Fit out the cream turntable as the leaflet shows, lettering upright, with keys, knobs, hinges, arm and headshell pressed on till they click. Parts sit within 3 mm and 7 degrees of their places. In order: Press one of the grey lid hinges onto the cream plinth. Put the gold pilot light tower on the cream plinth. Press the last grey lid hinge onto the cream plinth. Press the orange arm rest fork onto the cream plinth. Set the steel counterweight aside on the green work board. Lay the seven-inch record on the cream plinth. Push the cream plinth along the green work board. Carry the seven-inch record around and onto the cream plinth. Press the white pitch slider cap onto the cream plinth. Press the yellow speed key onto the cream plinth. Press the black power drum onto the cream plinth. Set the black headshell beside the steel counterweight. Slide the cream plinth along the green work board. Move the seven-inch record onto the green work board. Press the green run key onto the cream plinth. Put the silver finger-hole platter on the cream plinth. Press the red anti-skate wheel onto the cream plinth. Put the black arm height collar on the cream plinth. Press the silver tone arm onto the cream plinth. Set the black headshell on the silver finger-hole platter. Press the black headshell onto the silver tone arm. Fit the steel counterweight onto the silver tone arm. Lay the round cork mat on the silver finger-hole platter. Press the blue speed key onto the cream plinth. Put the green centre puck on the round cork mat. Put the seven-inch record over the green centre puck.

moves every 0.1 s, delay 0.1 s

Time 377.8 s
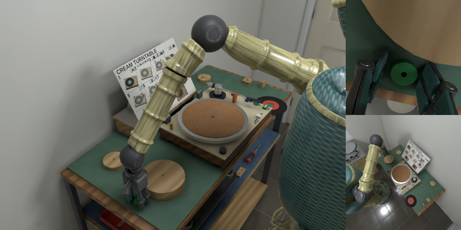C537 R465754451500600500578500437051e531605493

R500500500500500500467
R500498500
R500486500
R501472501e509482506
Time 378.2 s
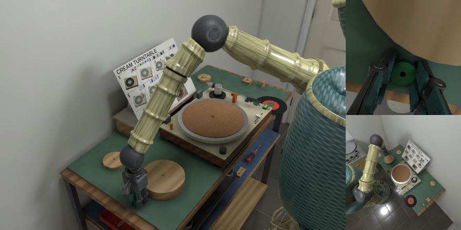C537 R465754451500600500578500437031e531604493

R505459506e516471512
R512454514e521465518
R522463527e524466524
R531477539e524469529
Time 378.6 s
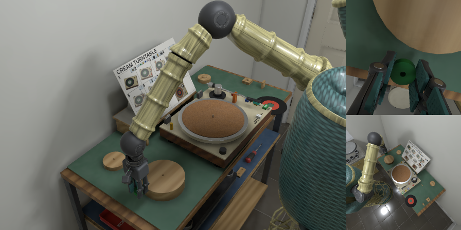C537 R469736455499600500578500437031e540589500

R536487545e524473531
R536489546e525471519
R537490546e527471510
R537489545e527471508
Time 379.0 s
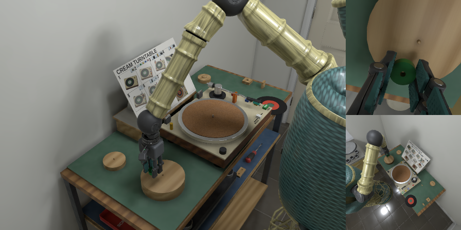C537 R482731471500600499578500437031e549579508

R537489546e527474511
R536489547e527475511
R537490546e528479517
R537489546e529482525
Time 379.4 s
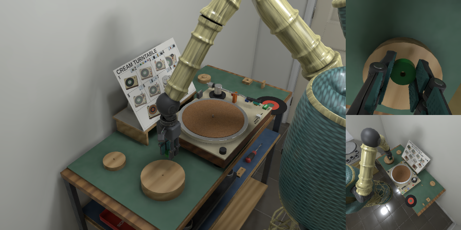C537 R498726491500600499578500437031e561568513

R536489546e530484529
R536489546e532485529
R536490545e533487529
R536489545e535488529
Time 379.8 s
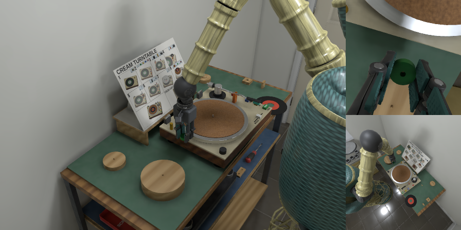C537 R514721511500600499578500437031e574560525

R536489545e536488529
R536489545e538490528
R536489546e540491527
R536490545e541493526
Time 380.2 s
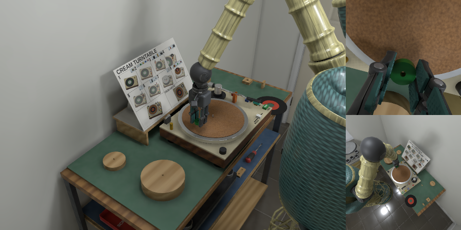C537 R530717530500600499578500437031e591555538

R532490540e538495522
R526492533e532496517
R517494522e521498510
R509497513e511499505
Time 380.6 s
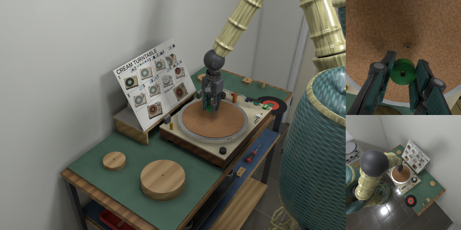C537 R544713547500600499578500437031e608553549

R503499506e503499501
Re500500499
hold
hold
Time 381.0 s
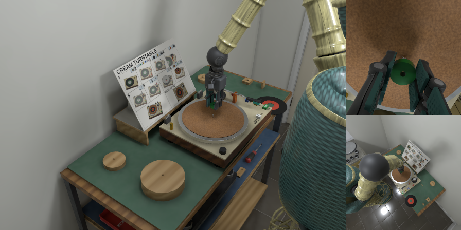C537 R547712551500600500578500437031e611553550

R500499499
hold
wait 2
R499507499501500500500
R499514499502500500500
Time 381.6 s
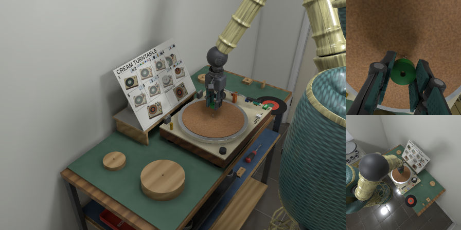C537 R547712551500600500578500437031e612553550

R499517498
R499516499e482507500
R501516500e484508503
R501516501
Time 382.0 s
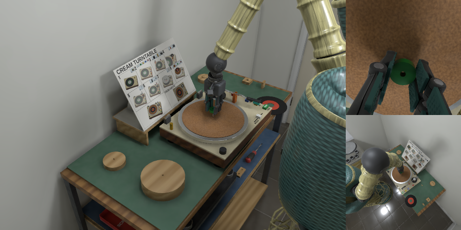C537 R546719550501600502578501437031e603554548

R500513500
R499508499
R500506499
R500507500500500500500
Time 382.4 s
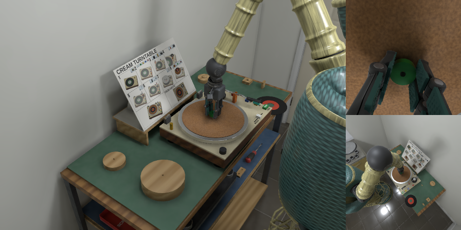C537 R546724550501600502578501437031e598557548

R499507500
R500505500
R500503500
R500502500
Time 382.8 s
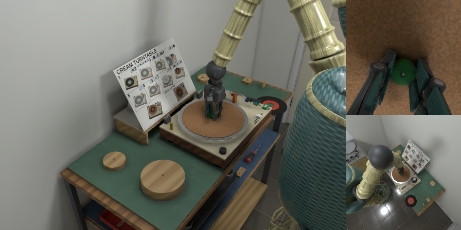C537 R546727550501600501578500437031e595559548

hold
hold
R500501500
R500500500501500500520
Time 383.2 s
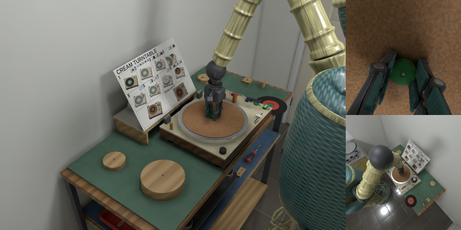C537 R546727550501600501578500437031e595559548

hold
hold
hold
R500497500
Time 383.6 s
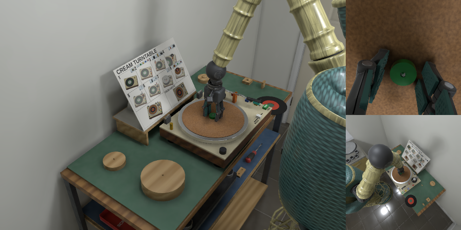C537 R546727550501600502578501437051e594558547

R500484500
R500471499e533487504
R501466499e537486505
R501470500
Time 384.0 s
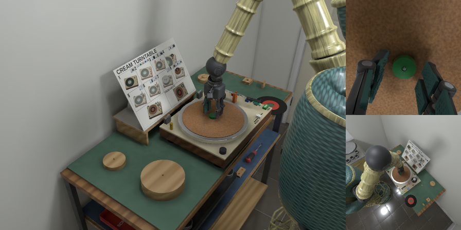C537 R546721550501600502578501437051e601555548

R499483500
hold
hold
hold
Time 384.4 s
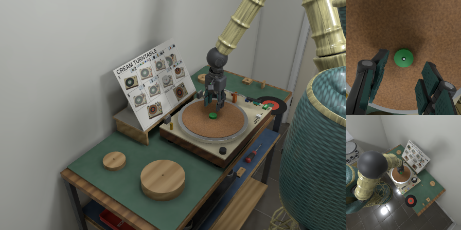C537 R546712550501600502578501437051e609552548

hold
B495500499
B485500497
B474500494
